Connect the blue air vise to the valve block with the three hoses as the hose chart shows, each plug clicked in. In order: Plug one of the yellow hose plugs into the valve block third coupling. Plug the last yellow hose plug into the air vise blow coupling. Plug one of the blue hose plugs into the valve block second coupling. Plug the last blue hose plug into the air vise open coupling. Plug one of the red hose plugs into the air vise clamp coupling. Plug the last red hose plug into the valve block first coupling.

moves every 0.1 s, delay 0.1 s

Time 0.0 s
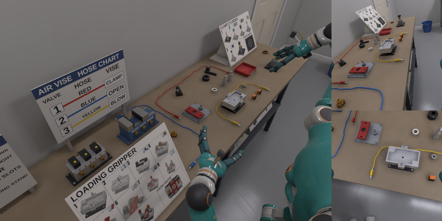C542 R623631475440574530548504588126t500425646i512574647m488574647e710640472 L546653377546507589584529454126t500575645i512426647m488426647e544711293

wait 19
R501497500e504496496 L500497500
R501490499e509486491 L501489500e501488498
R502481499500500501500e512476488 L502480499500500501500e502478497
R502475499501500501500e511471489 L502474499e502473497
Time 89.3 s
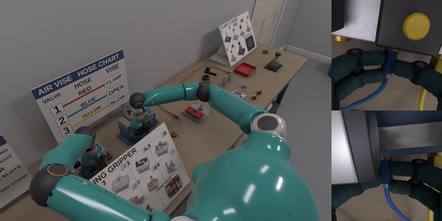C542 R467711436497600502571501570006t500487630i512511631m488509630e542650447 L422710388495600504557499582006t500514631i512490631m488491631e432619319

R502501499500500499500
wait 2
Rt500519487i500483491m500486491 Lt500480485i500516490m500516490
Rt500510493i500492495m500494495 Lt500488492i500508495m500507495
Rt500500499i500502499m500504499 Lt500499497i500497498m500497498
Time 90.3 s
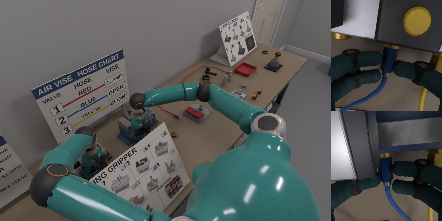C542 R467711435498600502571500570013t500484629i512515631m488514630e542650447 L422710387495600503557500582014t500516630i512486630m488486630e432619319

Rt500499500
Rt500501500 Lt500499500m500501500
Rt500501500 Lt500499500
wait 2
R501494500 L500495500
R501486499 L501489500
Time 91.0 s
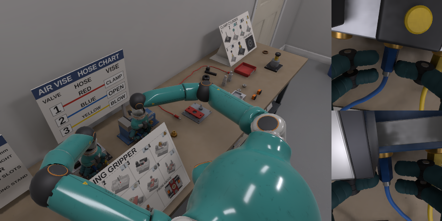C542 R467711435498600502571500570016t500483629i512516630m488516630e542650447 L422710387495600503557500582016t500517629i512484631m488484630e432619319

R502476499 L502481499
R505470501501501501500 L502477498e503485493
R511469509502503502500 L502476499501498500500e504483493
R518472518504505502500t500495500i500504500m500504500 L501478500502496501500t500505500i500496500m500496500
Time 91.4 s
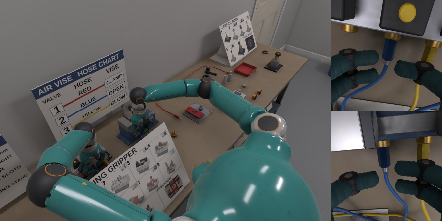C542 R469701435497600503572500570016t500483629i512516630m488516630e543646449 L423702387495600504557500582016t500517629i512484631m488484630e432615317

R524474526505507503500i500505500m500505500 L500482502503493502500i500495500m500495500
R527475531506509504500 L499485503504491502500
R528475533507509504500 L498485504505489502500
R528475533506509505500 L497484505506487502500
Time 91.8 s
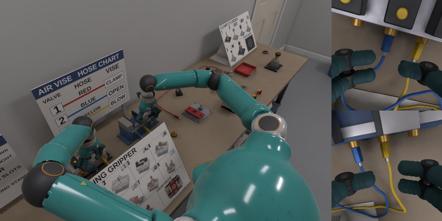C542 R478690446493599511578499562025t500478629i512520630m488520630e555639454 L423694388493599507549497587025t500521629i512480631m488480631e434610314

R529476533506509505500 L497484505506487502500
R530478534506510505500 L497484505507487502500
R530482535506511506500 L497484505507487502500
R530485536505511506500 L497485504507487502500
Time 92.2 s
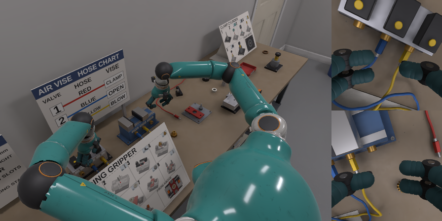C542 R491679460488597522587500550026t500478629i512521630m488521630e572633458 L421687390487598515531490595026t500522629i512479631m488479631e435606311

R531489537505512507500 L497484505507487502500
R532494537504513507500e540492499 L497484505507487501500
R532496537503514508500 L498485505507487501500
R531498536503514508500 L497486504507488501500
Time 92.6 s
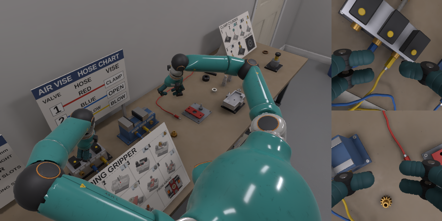C542 R505674476483593531594506534026t500478629i512521630m488521630e589630459 L420680392481596522512480597026t500522629i512479631m488479631e436602309

R529500534503513507500 L497488504507490500500
R525499529503511507500 L498489503506492500500
R520499523502508506500 L499491503505493500500
R516499518501506504500 L499492502504495500500
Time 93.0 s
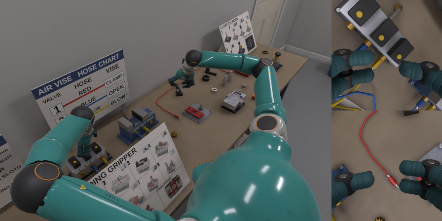C542 R518674491479590539597517515026t500478629i512521630m488521630e603628456 L419675394477593528496470595026t500522629i512479631m488479631e437599307

R511499513501505503500 L499495501502497500500
R507500508500505503500 L499497501502495500500
R503500504497514507500 L499499501505485496500e504494501
R501500502494525512500 L500499500508474491500
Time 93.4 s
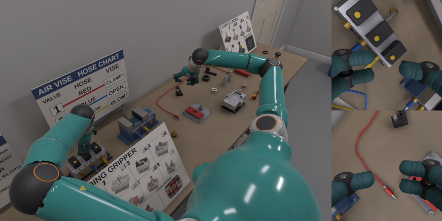C542 R523673497477588542597522507026t500478629i512521630m488521630e609628455 L418672395475592530489466593026t500522629i512479631m488479631e437598306

R500500500491533516500 L500500500510464488500
R500500499490538519500 L500500500512458486500
R500501500489541520500e499498500 L500500500513455485500
R500500500488541520500 L500500500513454485500
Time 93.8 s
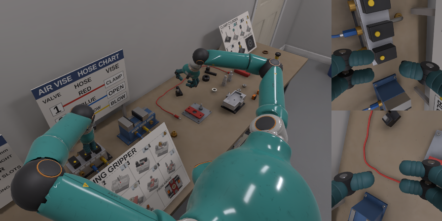C542 R523673497477587543582541460026t500478629i512521630m488521630e609629455 L418672395475592531440460569026t500522629i512479631m488479631e439596307

R500499500488541520500 L500500500513454485500e506492503
R500501500488541520500 L500500500513455485500
R500500500489542520500 L500500500513455485500e503496501
R500500500489541519500 L500500500513454485500e499501499
